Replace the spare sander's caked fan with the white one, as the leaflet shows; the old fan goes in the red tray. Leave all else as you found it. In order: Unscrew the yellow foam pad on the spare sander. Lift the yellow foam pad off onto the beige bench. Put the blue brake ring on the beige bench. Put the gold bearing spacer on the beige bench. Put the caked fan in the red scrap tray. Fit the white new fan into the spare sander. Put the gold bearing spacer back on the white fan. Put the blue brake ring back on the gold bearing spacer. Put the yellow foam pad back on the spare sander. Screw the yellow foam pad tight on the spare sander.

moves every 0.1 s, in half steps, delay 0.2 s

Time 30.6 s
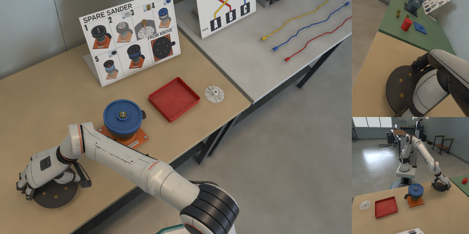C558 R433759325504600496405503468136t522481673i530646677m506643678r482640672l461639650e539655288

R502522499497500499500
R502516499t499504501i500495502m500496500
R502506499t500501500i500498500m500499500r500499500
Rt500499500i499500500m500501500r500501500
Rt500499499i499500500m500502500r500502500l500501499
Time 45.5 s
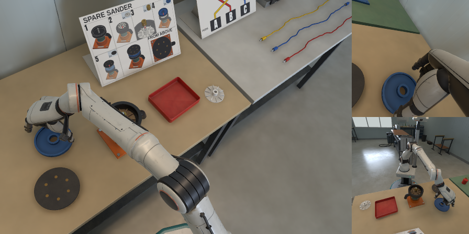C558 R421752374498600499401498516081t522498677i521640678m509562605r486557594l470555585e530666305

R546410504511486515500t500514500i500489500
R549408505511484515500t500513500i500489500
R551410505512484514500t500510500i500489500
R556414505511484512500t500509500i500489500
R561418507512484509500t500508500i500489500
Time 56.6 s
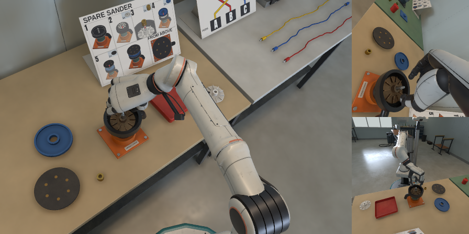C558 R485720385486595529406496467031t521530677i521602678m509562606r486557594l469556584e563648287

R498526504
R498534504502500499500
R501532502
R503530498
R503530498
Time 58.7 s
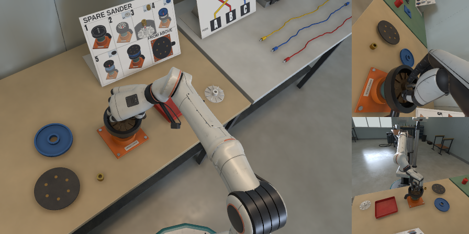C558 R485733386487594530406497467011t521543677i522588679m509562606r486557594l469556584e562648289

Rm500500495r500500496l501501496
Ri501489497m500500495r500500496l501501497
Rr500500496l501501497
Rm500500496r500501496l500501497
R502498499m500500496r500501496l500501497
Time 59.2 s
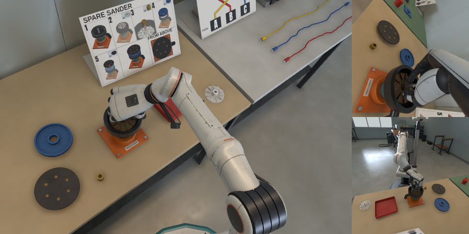C558 R485733386487594530406497467008t521545677i522587678m509561598r486557587l470557578e562648289

R502486499
R503472501m500500496r499501496l500501497
R503460501
R502456499m500501497r499501498
R502454499t500510497m500502498r500502499
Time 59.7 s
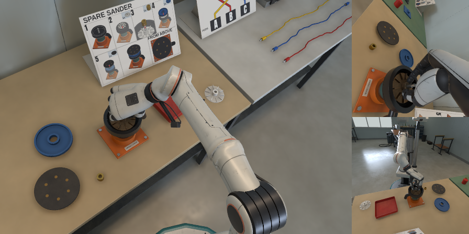C558 R485730386486594530406497467008t522545677i522587678m510562592r486558582l470559574e563648288

R502456499
R503458501
R506460503500502500500m499501499r499502499l500500499
R521468516498504501500
R539480533500508500500
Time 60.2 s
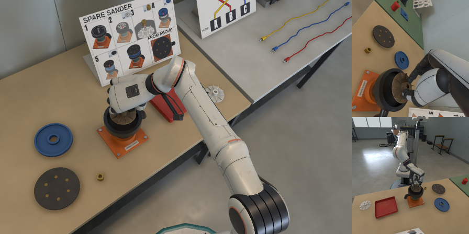C558 R485719386486594530406497467009t522545676i522586678m510564590r486560580l469559573e563648287

R560492553500512500500
R574496566500514500500
R579504570500516500500
R577514571500518500500
R576526569502518499500
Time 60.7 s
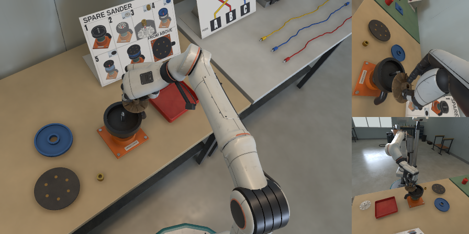C558 R499715399489594531403496477009t522545676i522586678m509564589r485561579l469559572e565649293

R575538568502518499500
R570552562502518499500
R565564557502518499500
R559574552503516498500
R554576547503516498500
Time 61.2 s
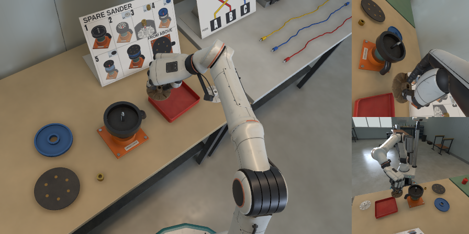C558 R519725418494595532400496493009t522545676i522586678m509564589r485561579l469559572e568654304

R550574543502516499500
R547572542502514499500
R534554531503510498500
R524536518503508498500t499510498
R510514506
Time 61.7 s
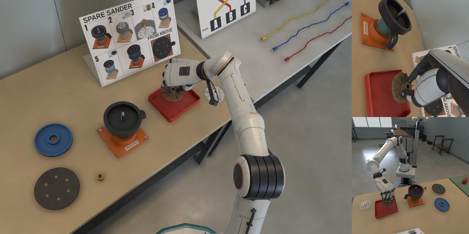C558 R533745430499595532400497507009t522545676i522586678m509564589r485561579l469559572e571659313

R503504501
Rt500509498i502491497
Rt500506498i501494498
Rt500505499i501495499m500499502r500499502l501499502
Rm500498504r500498503l501499503
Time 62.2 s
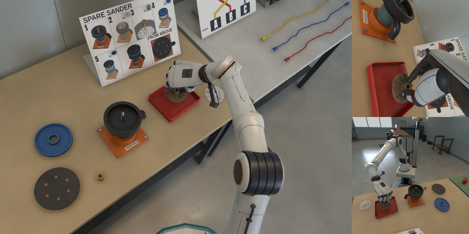C558 R535749432501594533400497509010t521544677i522586678m509564589r485561579l469559572e571659313

Rm500499504r500498503l501499503
R499498498m500499504r500499502l501499502
hold
hold
hold
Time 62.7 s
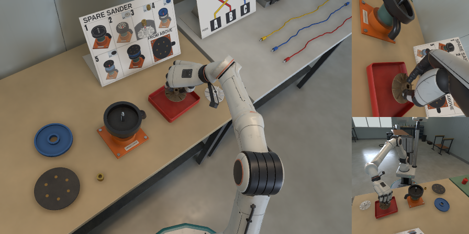C558 R535749432501594533400497509009t521544677i522587679m509562594r486559583l469557575e571659313

R501516497
R501536497499500503500
R501552497r500500501l501500501
R501552497
R501540497501500502500t501505499
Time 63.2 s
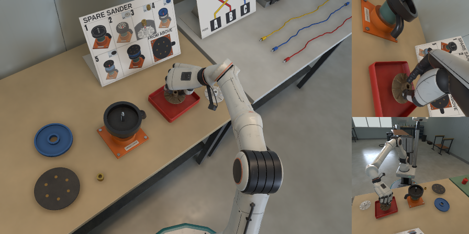C558 R534756432500595533400496509009t521544677i522587679m509562594r486559584l469557576e571660315

R501524497t500504499i500496499
Rt500501500i500499500
Rt500499500i500501500l500500499
Ri500501500
R501494497t500498500i500502500
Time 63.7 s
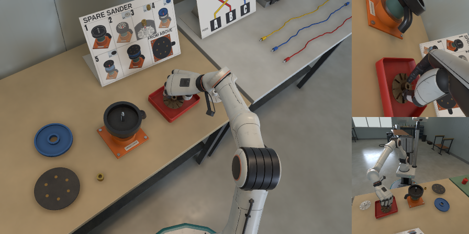C558 R535762432499594533401496509010t521544677i522588679m509562594r486559584l470557576e571662317

R502490499t500497500i500503500
R500490500t500494500i499506500m500500502r500499501l500500502
Ri499507499m500498505r500498504
Ri499504499m500498506r500497505
R501498497m500498505r500498505l501500502
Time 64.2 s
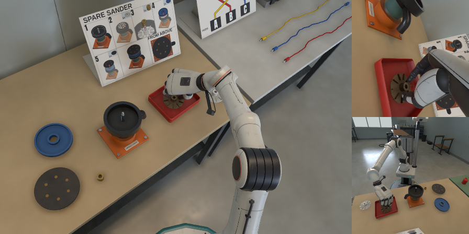C558 R534761432499594533401496509018t520538677i522594679m509562597r486558586l469557577e571661317

Rt501500500m500500503r500500503l501500502
Rm500501503r500500503l500500502
Rr500500503l500500502
R502488499m500501503r500500503l500500502
R501472497r500501502l501500502
R504452500500502500500m500501502l500500502
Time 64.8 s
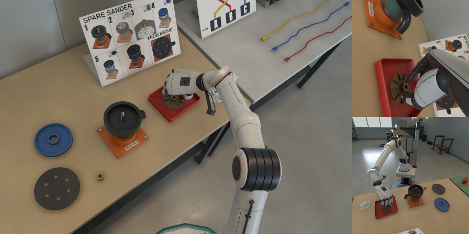C558 R535760432499594533401496509020t521537677i522596678m509561604r486556593l469557581e571661317

R510434501l500500502
R533438509500508500500t500495499i500505500l500499502
R567468517502518499500t500493499i500508500l501499501
R594496525502524499500t500493500l501499501
R600506526502526499500
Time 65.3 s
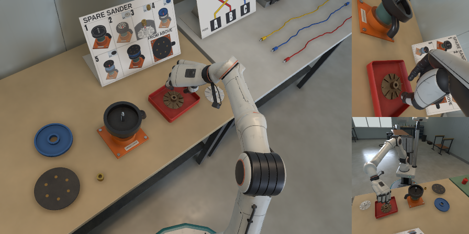C558 R542748434502594534401496516026t521534676i522600678m509562606r486557594l469556584e573659313

R596512528502526499500
R595518526502528499500
R594524525502526496500
R584526522502524496500
R571526520502520496500
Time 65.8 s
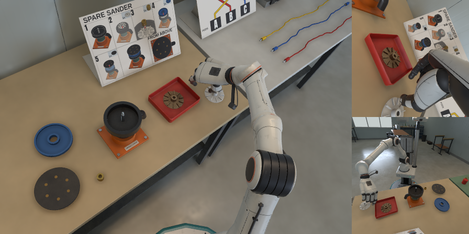C558 R569752442510594532408496539032t521529677i522603678m509562606r486557594l470556584e580660314

R549520514503514498500
R529512507503508498500
hold
hold
hold
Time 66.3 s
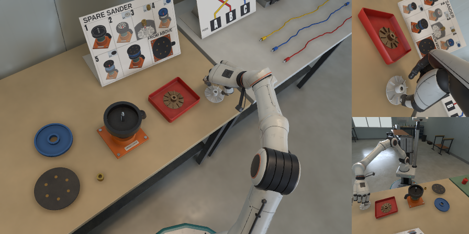C558 R581757445515594532413496550032t521529677i522603678m509562606r486557594l470556584e583662316

R502508499500502500500
R504518502
R504524502
R503524501
R501522497
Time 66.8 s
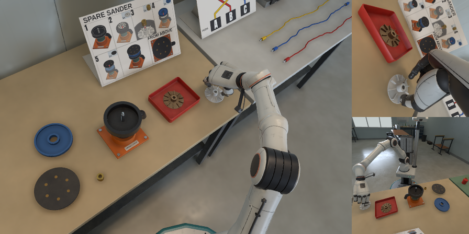C558 R581760446515594532414497550032t521529677i522603678m509562606r486557594l470556584e584663318

R501518497
R501510497
hold
hold
Rt500505500i499498500
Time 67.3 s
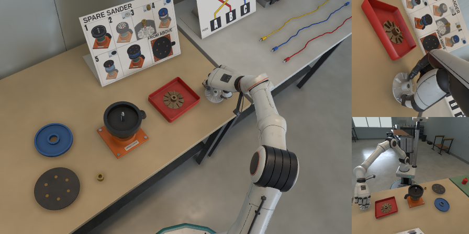C558 R582764446515593532414497550032t521529677i522603678m509562606r486557594l470556584e584664319

Rt500511500i499492500
Rt500514500i500488500
Rt500513500i500488500
Rt500511500i501487500
Rt500501499i500497499
Rt501504498i501495498m499500498r500500497l500500499
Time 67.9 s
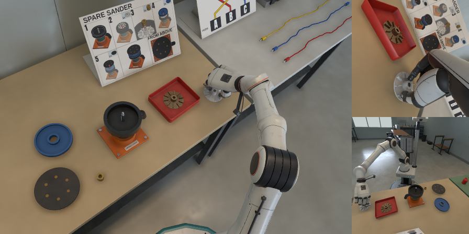C558 R582764446515593532414497550015t521542678i521594679m509562605r486557594l470556584e584664319

Rt501508497i501492497m500499495r500500496l501501496
Rt501509497i501491497r500500496
Rt501510497i501490497m500500495r500500496l501501496
Rt501509498m500500495r500500496l501501497
Rr500500496l501501497
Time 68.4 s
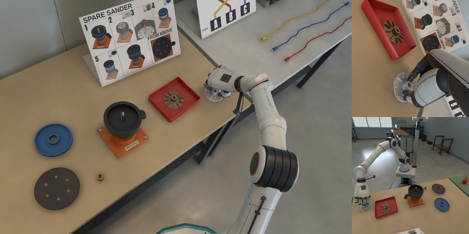C558 R582764446515593532414497550009t520546676i522590677m509561601r486557590l470557581e584664319

Rm500500496r500501496l500501497
R499496498m500500496r500501496l500501497
R499482498
R499464498m500500496r499501496l500501497
R496446498500498500500
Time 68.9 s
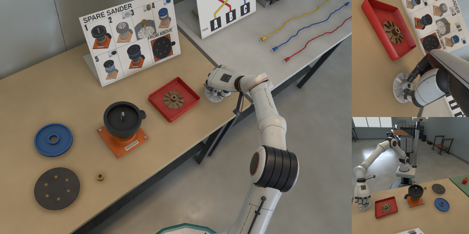C558 R582764445515594532414497550007t521547676i522589677m509562594r486558584l470558576e584663318

R489438493500496500500i501493499m500501497r499501497l500501498
R469438478500492500500m500502498r500502498
R448438465500486500500
R435438459500482500500t501507498i501492498r500502499
R430436454500480500500
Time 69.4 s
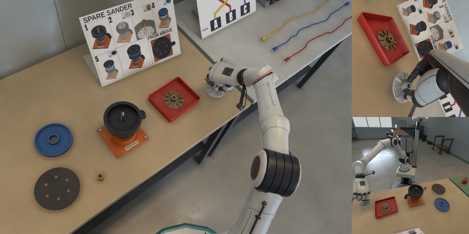C558 R577750443514593533411497546008t521546676i522589677m510563590r486560580l469560573e581658312

R429436453498480501500
R432438453497480499500
R430438454498480501500
R429436455498480501500
R428440454497480502500
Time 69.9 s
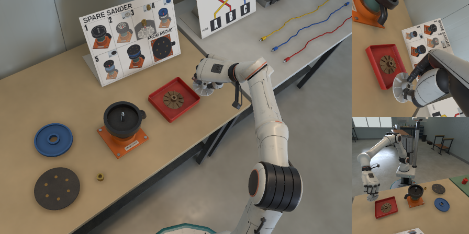C558 R558733431508593536405497530008t521547676i522589677m510563589r486561579l469560573e576652301

R426446450497478502500
R423456449498478501500
R420462449498478501500
R417470446498480501500
R417480446498480501500
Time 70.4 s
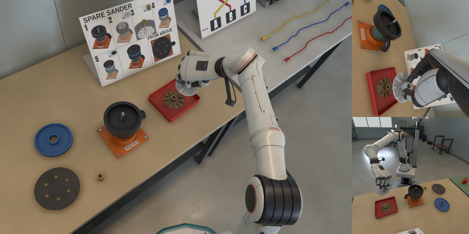C558 R538719419501593537401497511008t521547676i522589677m510563589r486561579l469560573e572649293

R414488445498480501500t500506499i501493498
R416494444498480501500t500507499i501492498
R415498443498480501500
R416500444499480503500t500508498i501492498
R416500444499480503500i501491498
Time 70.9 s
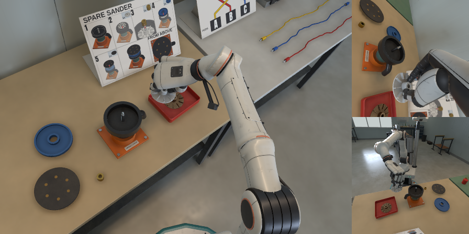C558 R514715404495593536400498492008t521546676i522589677m510563589r486561579l469560573e568647287

R416500444499480503500
R419498447498480501500
R428500454498482501500
R445500464499486503500
R466498476499492503500
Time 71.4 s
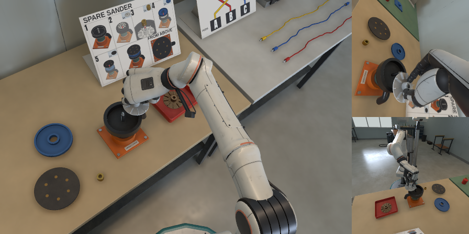C558 R491716390489593534403498474008t521547676i522589678m510563589r486561579l469560573e565647285

R484498488
R496498498499498503500t501507498i501492498
Rt501504499i501495499
R503498498t500503499i500497499m499500502r500500502l501499502
Rm499500504r500499503
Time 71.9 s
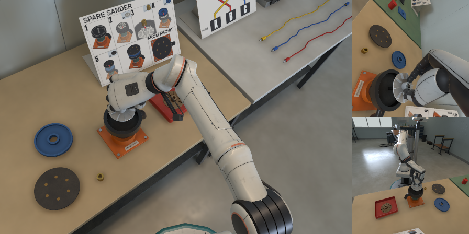C558 R484716386486593533405497469008t521547676i522589678m510563589r486561579l469560573e564647285

R502504496499500498500m500499504r500499503l501498503
R504510495500500496500i501496499m500500503r500499502
R504516495502500496500
R503516498
R503518498
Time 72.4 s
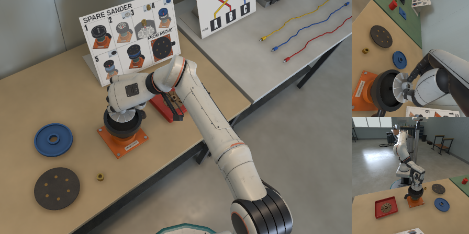C558 R485718385488594533405498469008t521546676i522589678m509563593r486559583l470557576e564647284

R502518499
R502518499
R502520499
R503524498
R501526497t501504499i500495499m500500501
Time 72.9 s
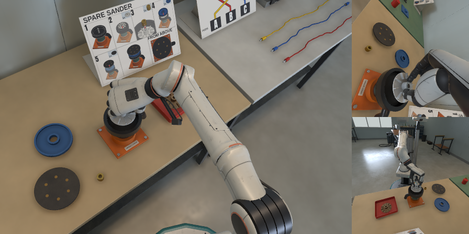C558 R485723385488593534405499469009t520546676i522589678m509563594r486559583l470557576e564647285

R501526497
R502526499m499500500
R502526499m500500499l500501499
R503524498500500500500t500504499i500496499
Rt500501500i500499500m501500500l501500500
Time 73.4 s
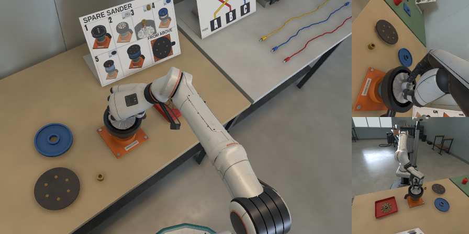C558 R485731385488593534405499469009t521546676i522589678m509563594r486559583l469557576e563647286

Rt500499500i500501500m500500501l500499501
R502494499t500498500i500501500
R502494499t500498500i500502500
R502492499t500497500i500503500
R502490499t500495500i500504500m500500502r500499502l501500501
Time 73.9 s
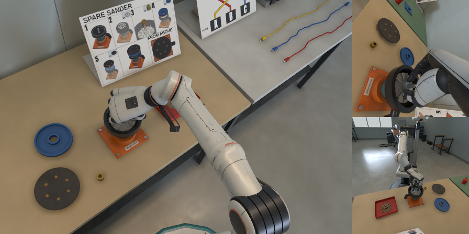C558 R485733385488593534405499469011t521544676i522590678m509563594r486559583l469557576e563647286

Rm500500503r500499503l501500502
Rt501496500m500502505l500500504
Ri499501500m499502505r500500503l500500504
Rm500500503r500500503l500500504
Rm500500503r500500503
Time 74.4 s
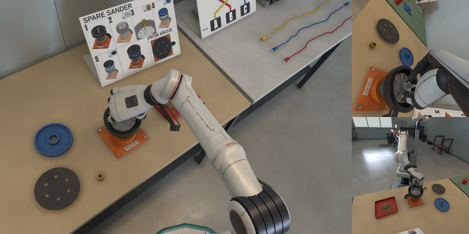C558 R485732385488593534405499469019t521539676i522595678m509564598r486558586l469557579e563647286

Rm500500503r500500503l501500502
Rr500500503l501499502
R503498498m499500502r500500503
Rm500499502
Rr500499502l500499501
Rm500499502
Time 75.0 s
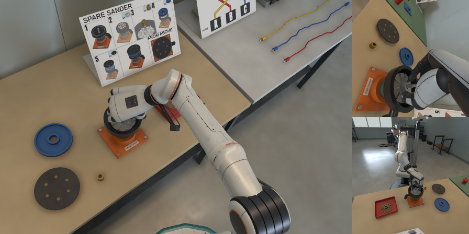C558 R485732385488593534405499469020t521538676i521595678m509563604r486558593l470556584e563647286

hold
R502488499
R502470499
R502444496
R502424495
R494430473498496501500t500498500i500502500
R480458436497490499500
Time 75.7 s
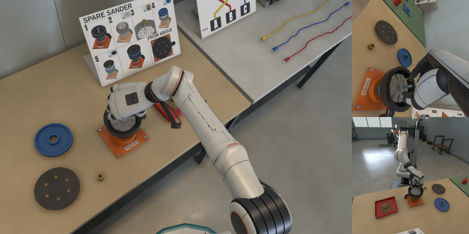C558 R485723385488593534405499469019t521538676i521595678m509562605r486557594l469555585e564647284

R471482408497488499500
R468492399497486502500
R468506399495484503500
R470526407495484503500
R476554422492484502500
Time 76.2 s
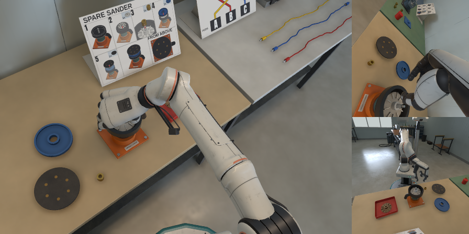C558 R478715365484594531408498460022t521536676i522597678m509562605r486557594l469555585e568645272

R482580439492482502500
R487596457495484503500
R491602464495484503500
R492602465495484503500
R492598470495486503500
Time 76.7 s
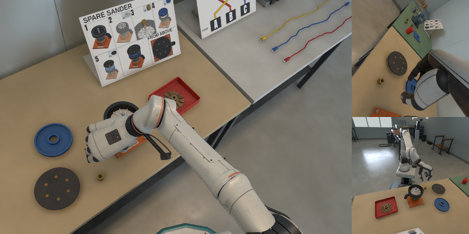C558 R472734347479595525415495447022t521536676i522597678m509562605r486557594l469555585e567645273

R494582473497488502500
R497560479497492502500
R500534488
R502512495498498501500
hold
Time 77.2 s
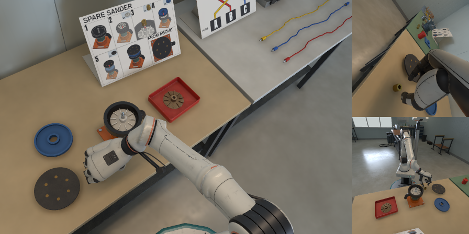C558 R470756340475595519422492439022t521536676i522597678m509562605r486557594l469555585e562646279

hold
hold
R499508503
R498520504
R498526504
R500524500t500502500i500498500
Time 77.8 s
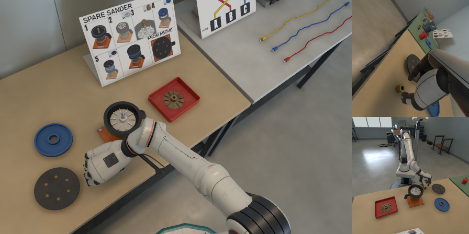C558 R469758340475595518422491438022t521536676i522597678m509562605r486557594l469555585e561647281

R502522499
R502518499t500506499i500494499m500500497r500501497l501501498
R502510499t500499500i499500500m500500501r499500500l501500500
Rt500502500i500497499m500499500r499500500l501500500
Rt500499501i500500501m500500502r500500502l500500501
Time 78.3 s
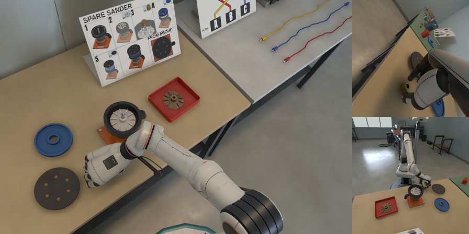C558 R469764340475595518422491438017t521540676i522593678m509562604r486558592l470556584e559648284

Rt500501500i500498500r500500501
Rt500504499i500494499m500500497r500500497l500501498
Rt500504500i500496500m500500501r500499500l501500500
Rt500508501i500492501m500500501r500500501l500500501
Rt500499500i499500500r500500502l500499501
Rt501505499i501494498m500500498r500501498l500500498
